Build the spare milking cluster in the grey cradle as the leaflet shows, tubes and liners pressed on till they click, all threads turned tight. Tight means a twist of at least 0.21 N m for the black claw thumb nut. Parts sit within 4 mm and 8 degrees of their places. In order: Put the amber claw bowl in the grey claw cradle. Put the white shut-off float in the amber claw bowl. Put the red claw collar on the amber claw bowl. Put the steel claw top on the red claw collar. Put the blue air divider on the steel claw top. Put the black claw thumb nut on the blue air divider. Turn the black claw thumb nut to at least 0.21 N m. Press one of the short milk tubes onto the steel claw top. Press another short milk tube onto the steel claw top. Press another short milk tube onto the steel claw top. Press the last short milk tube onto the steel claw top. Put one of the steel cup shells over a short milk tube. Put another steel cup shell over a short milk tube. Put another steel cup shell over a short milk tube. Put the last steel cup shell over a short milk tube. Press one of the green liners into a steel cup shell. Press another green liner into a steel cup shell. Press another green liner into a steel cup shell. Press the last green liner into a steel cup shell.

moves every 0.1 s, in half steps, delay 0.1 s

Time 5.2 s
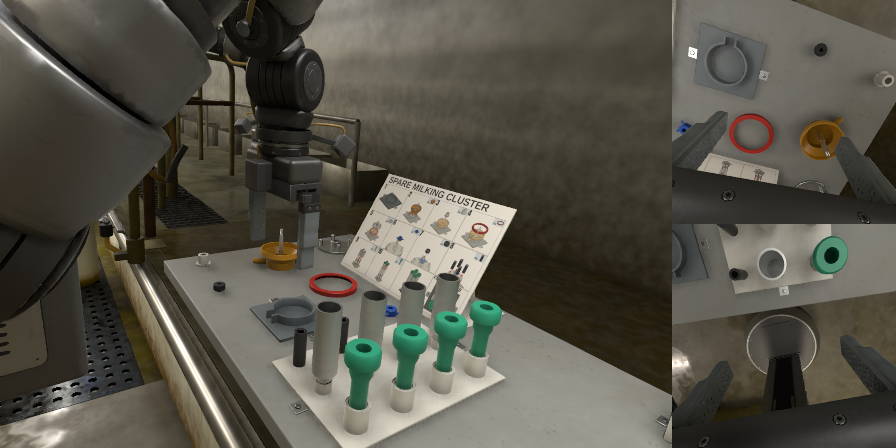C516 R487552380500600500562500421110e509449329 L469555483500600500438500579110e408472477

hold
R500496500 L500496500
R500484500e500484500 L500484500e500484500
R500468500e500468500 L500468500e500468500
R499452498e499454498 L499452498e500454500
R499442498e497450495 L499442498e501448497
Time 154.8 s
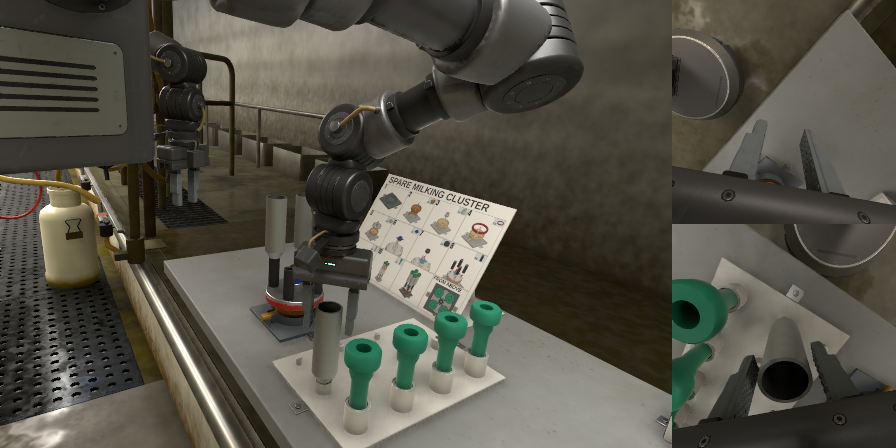C516 R506588393500600500402500521054e551487369 L421566482500600500546500589035e367469487

R500498500500500500477
hold
R497500499
hold
hold
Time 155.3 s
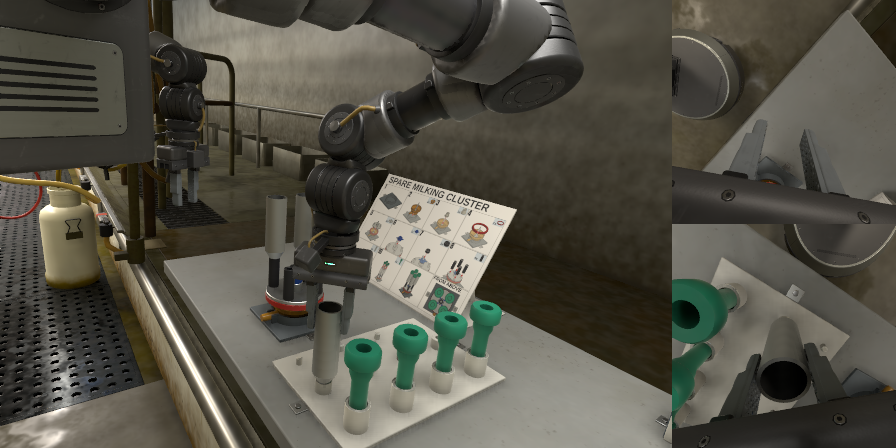C516 R506588393500600500402500521041e551486369 L421566482500600500546500589035e367469487

R500500500
hold
hold
hold
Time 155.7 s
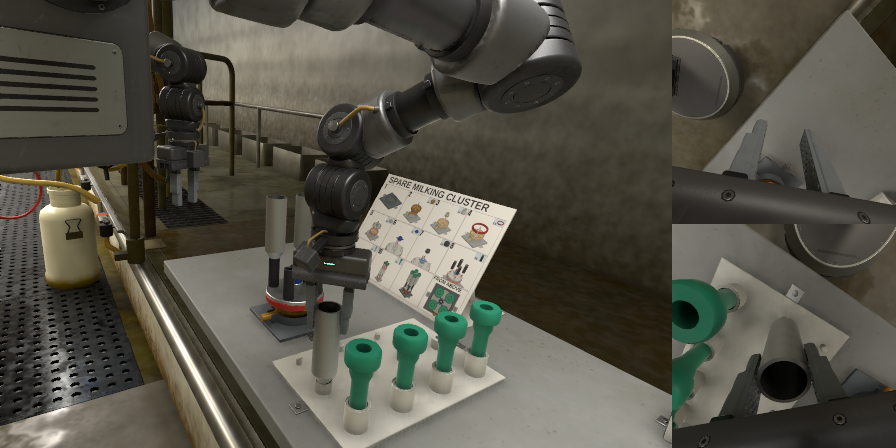C516 R505588393500600500402500521041e551486369 L421566482500600500546500589035e367469487

R500496500
R500480500
R500454500
R495428510
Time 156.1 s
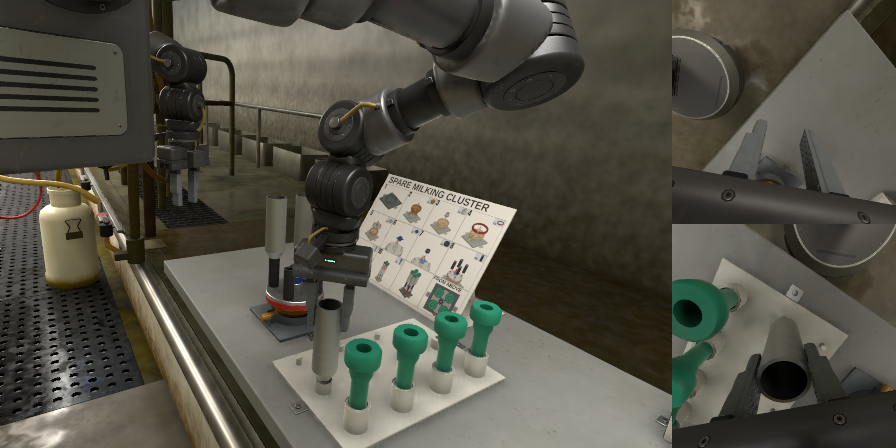C516 R506586394500600500402500521041e551486369 L421566482500600500546500589035e367469487

R489408526
R480404546
R473412565
R466426579e456434557
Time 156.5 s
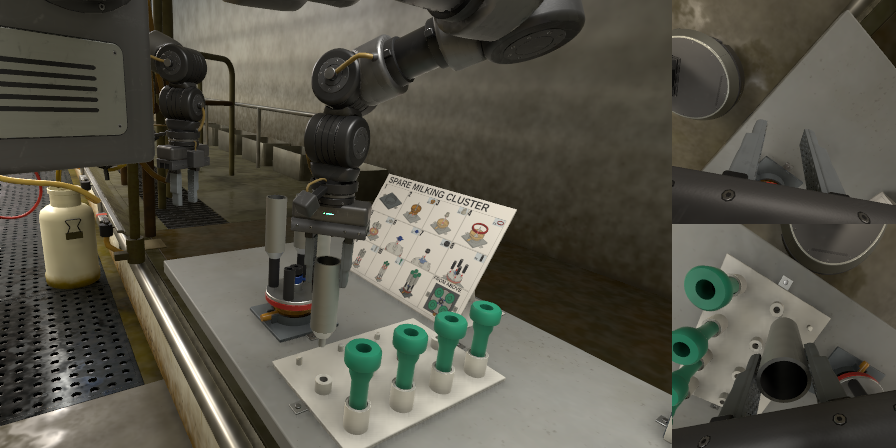C516 R502567401500600500402500521041e549470374 L421566482500600500546500589035e367469487

R462438589
R459448595
R459460598
R458468601
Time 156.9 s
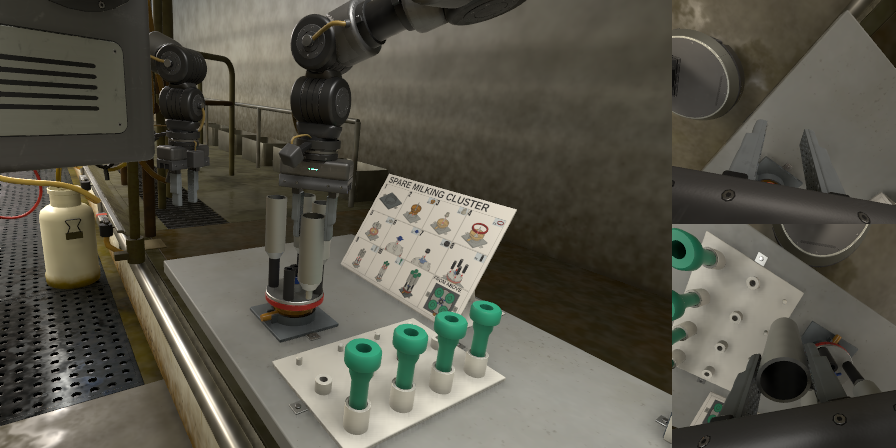C516 R496557417500600500402500521041e541463383 L421566482500600500546500589035e367469487

R458478604
R459488595
R465494582
R477498556
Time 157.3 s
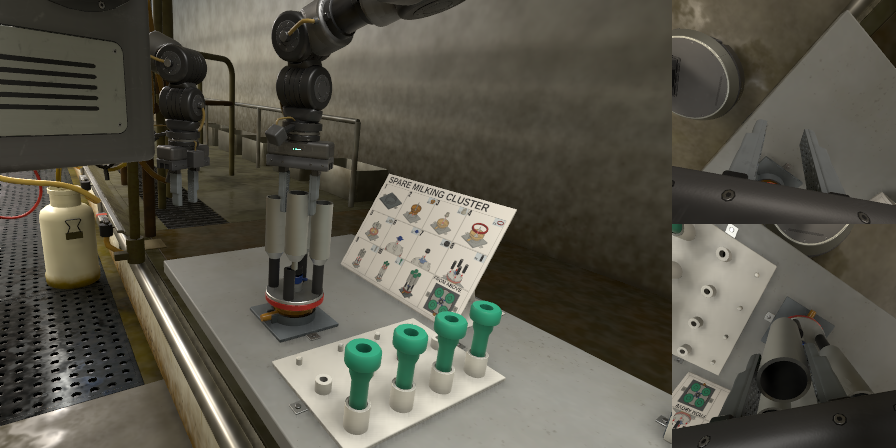C516 R488553437500600499402500521041e528460395 L421566482500600500546500589035e367469487

hold
hold
R503498498
hold
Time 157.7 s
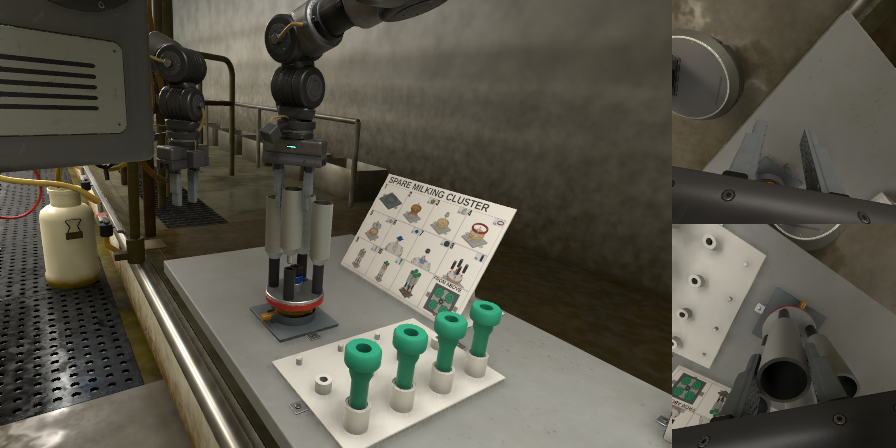C516 R486553442500600500402500521041e522461399 L421566482500600500546500589035e367469487

R500500500
R498510501
R500522500
R500528500
